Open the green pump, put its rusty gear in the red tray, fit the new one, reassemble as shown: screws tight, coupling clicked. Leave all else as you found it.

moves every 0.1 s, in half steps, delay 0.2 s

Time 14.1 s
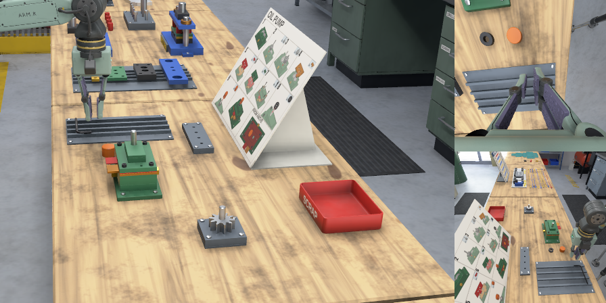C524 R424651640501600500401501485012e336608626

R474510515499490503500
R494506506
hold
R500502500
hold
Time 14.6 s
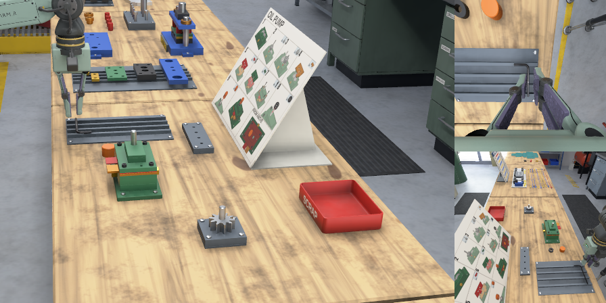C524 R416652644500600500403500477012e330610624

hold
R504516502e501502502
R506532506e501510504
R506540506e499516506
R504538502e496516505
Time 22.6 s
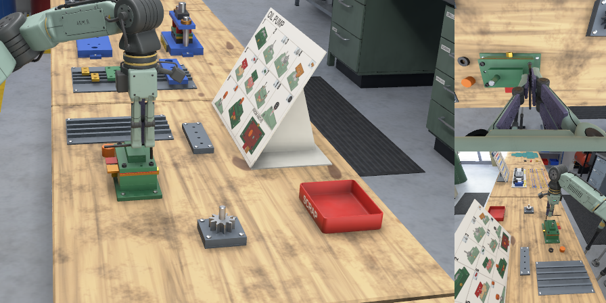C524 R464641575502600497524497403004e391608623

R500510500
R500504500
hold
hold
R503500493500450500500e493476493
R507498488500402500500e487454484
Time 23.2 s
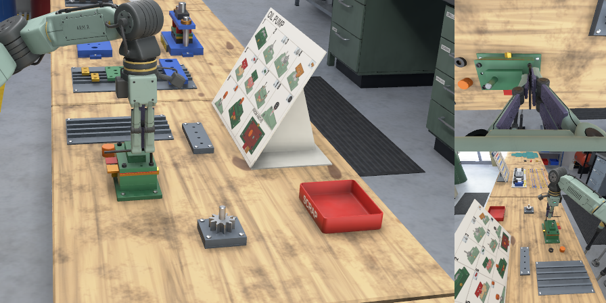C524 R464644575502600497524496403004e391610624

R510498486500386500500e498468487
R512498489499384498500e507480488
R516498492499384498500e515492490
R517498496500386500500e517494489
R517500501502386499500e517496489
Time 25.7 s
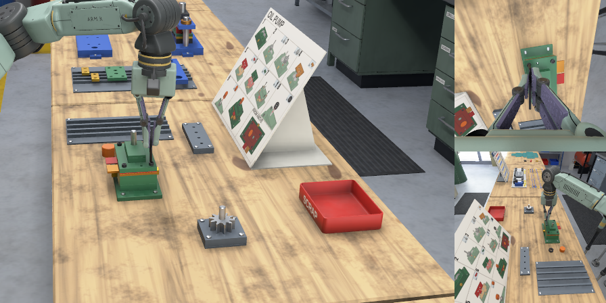C524 R469642580496600498400496502004e393603620

R511502488500616500500e528530498
R510502486500616500500e519518497
R506500484500618500500e509502496
R501498483500616500500e506502498
R498500482500616500500e499496498
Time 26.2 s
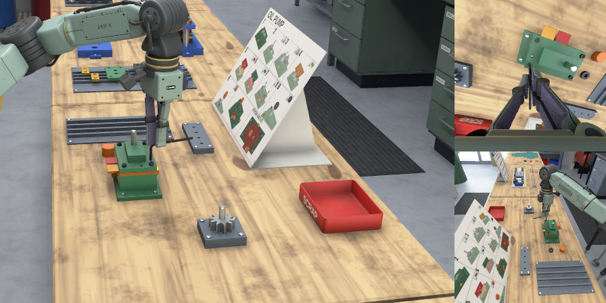C524 R473642577497600503469496595004e400609618

R496500483500616500500e499506503
R492498484500618500500e492502506
R488500489500620500500e491506508
R484500491500618500500e487504509
R484500494498618501500e485506510
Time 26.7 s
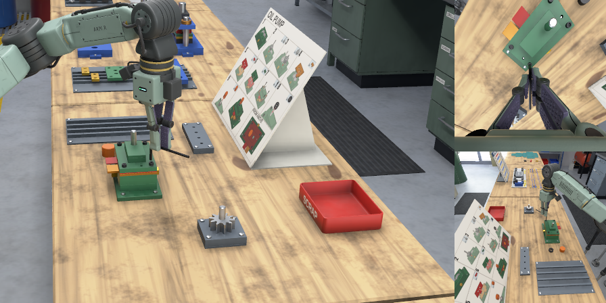C524 R472642573502600504563496577004e400609619

R484500498498616501500e479498509
R484500501500618500500e483504511
R483500507500616500500e481500511
R485500510500616500500e486512512
R486500512500618500500e487508509
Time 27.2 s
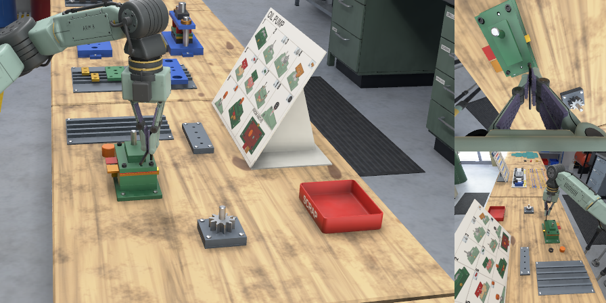C524 R468642572504600500597496477004e396610621

R490500514500618500500e496516508
R494500516500618500500e496508505
R499502517500616500500e502514503
R501500516500612500500e514526503
R502502511500576500500e513520501
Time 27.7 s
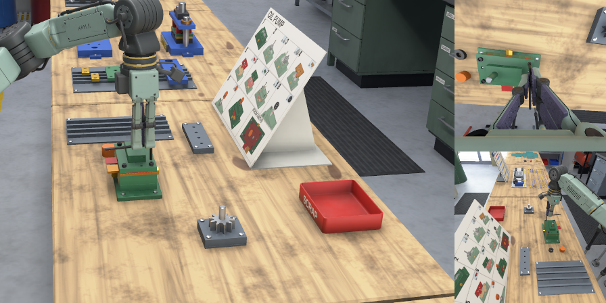C524 R464642575502600496512496401004e393614624

R501504504502536499500e500498500
R501510502502512499500e494490499
R500514500e490488499
Re493492500
R500504500500500500500
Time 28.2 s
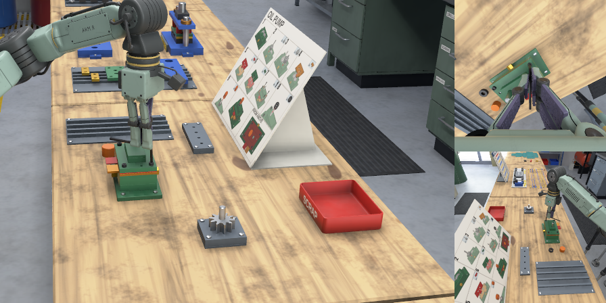C524 R465643577500600496465497407004e394615624

hold
hold
R498500494500454500500e493484497
R498498487500408500500e483460492
R502498484500392500500e481452489
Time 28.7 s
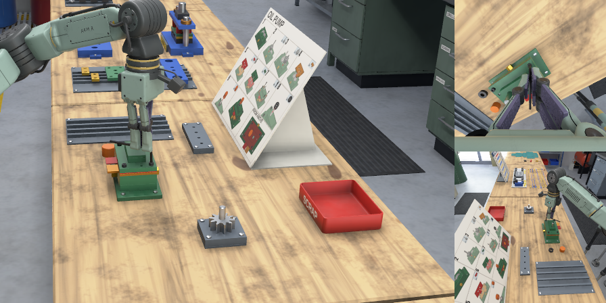C524 R464644577501600496478496403004e392613624

R503498483500390500500e483450485
R507498486500392500500e495470489
R508498487499390498500e503484491
R512498489499392498500e513498494
R514498493500392500500e516496492
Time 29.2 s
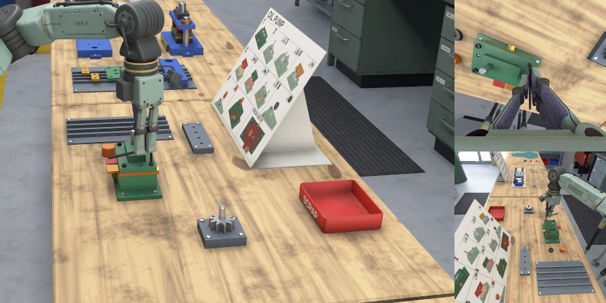C524 R466644573503600498573497431004e390603621

R516500494500388500500e518498491
R516500499502390499500e512492489
R516500502502390499500e515496490
R515500504502392499500e512492489
R514500510502390499500e512498492
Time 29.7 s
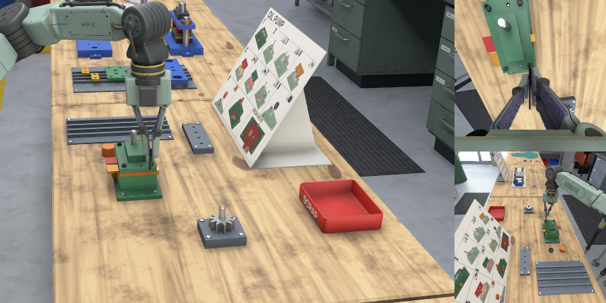C524 R469644571503600502598497518004e393602619

R512498511500388500500e510496493
R509498513500392500500e508500497
R506500516502392499500
R502500518503390501500e503500498
R499500517501388502500
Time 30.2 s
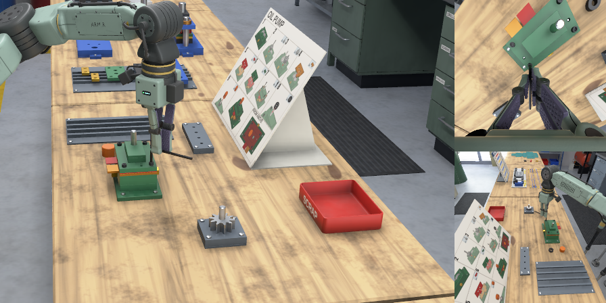C524 R473643574500600503535497594004e397602617

R497500517500390500500e494498502
R493500514500392500500e491498504
R490500514501392502500e492502506
R488500511501390502500e487500506
R486500507500392500500e487504509
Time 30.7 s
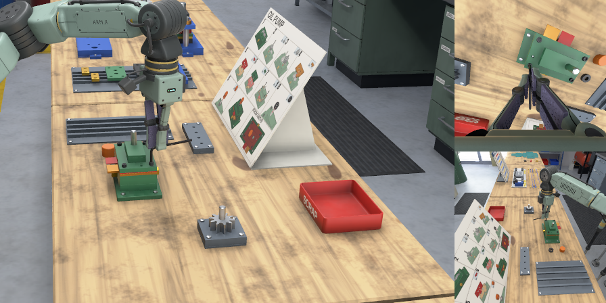C524 R472643578497600502437497577004e395601617

R484500506500392500500e484500508
R484500501499390503500e484500508
R486498500499408503500e487502506
R497492499500488500500
R510484501500570500500
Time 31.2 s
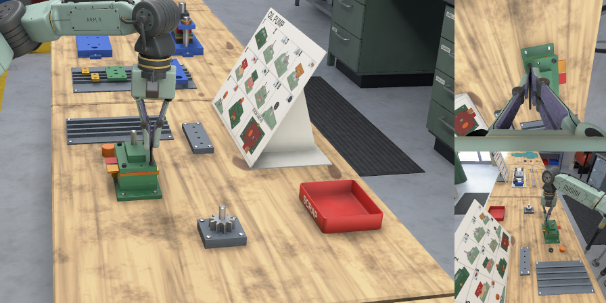C524 R468643580497600498402496479004e390601620

R517488496501608502500e533520495
R517498493501616502500e530518494
R513502491500618500500e531526496
R514502488500620500500e524522496
R510500486500618500500e514502493
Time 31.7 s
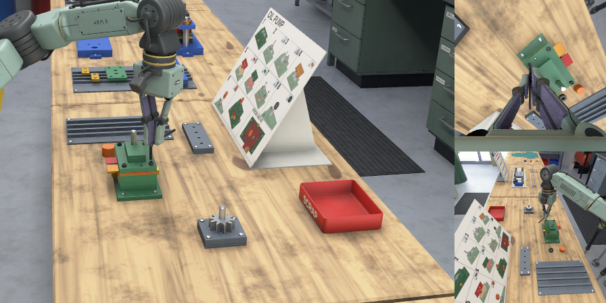C524 R471641579496600501416496554004e396606619

R506498484500616500500e511502495
R502500484500618500500e502496496
R499502484500618500500e502502499
R495500482500620500500e497500502
R492500484500618500500e494504506
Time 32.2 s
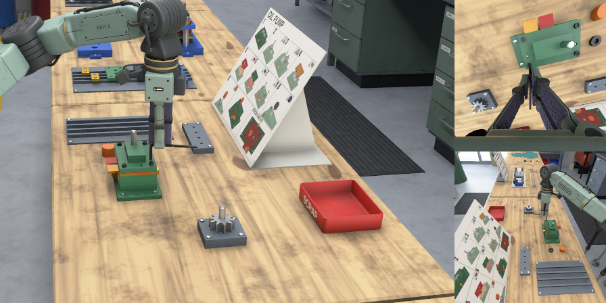C524 R473642575499600504512496599004e401608618

R488498489500618500500e493506507
R484500491498616501500e487504509
R484500494498616501500e487504509
R483500497500618500500e483506511
R484500501500616500500e481500511
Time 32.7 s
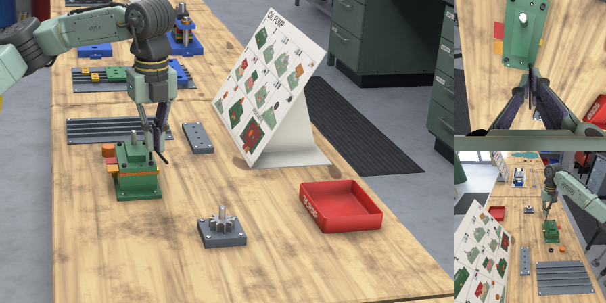C524 R469641572503600502598497521004e398610620

R483500507500618500500e483508511
R485498510500618500500e483508511
R489500512500618500500e488512511
R490500514500618500500e490506507
R494502516501618502500e497514507
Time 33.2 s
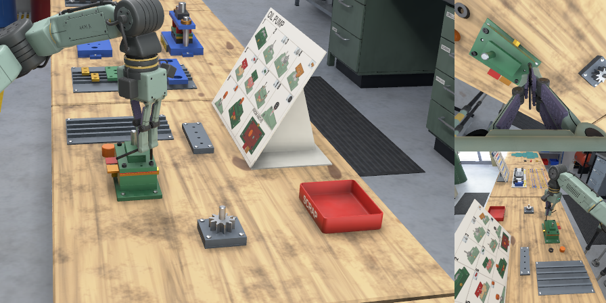C524 R465641573504600498562496422004e394612623

R499500517501616502500e503516505
R501500516500608500500e501506502
R502500511500576500500e500502500
R501502504500536500500e503506501
R501510502500514500500
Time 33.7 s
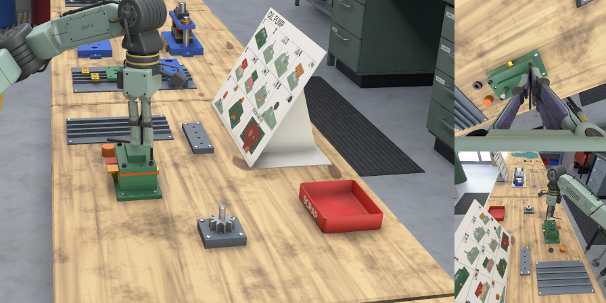C524 R465641577500600496470496405004e393614624

R500516500
R499512498
R500506500
hold
hold
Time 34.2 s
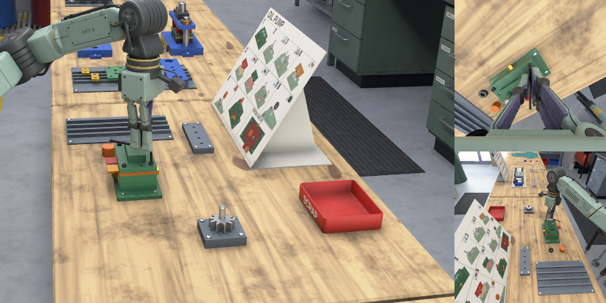C524 R465644577500600496464497407004e394616624

R498502494500454500500e489478498
R498500487500408500500
R501498483501392502500e482454491
R503498483500392500500e483448485
R507498486502390499500e484450484
R508498487500390500500e502478489
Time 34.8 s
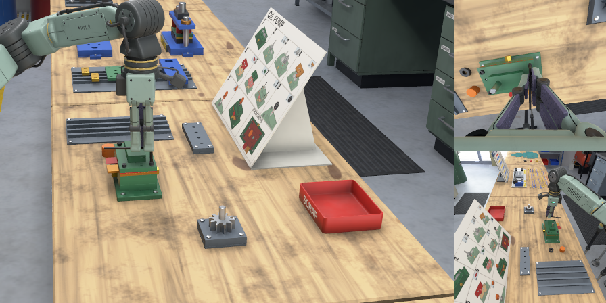C524 R465643574501600497528497404004e390606622

R512498489500390500500e509490492
R514500493499390498500e513496491
R516500494501390497500e512492489
R516500499502390499500e515494490
R517500503500390500500e519502492
